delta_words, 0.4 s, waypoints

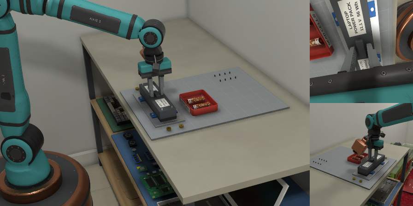R -51 826 1673, 0 100 0, -95 0 -31, 26. Camera 898, -3 46 89, 100 7 0

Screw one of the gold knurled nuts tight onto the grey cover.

R right 1 up 18 near 1
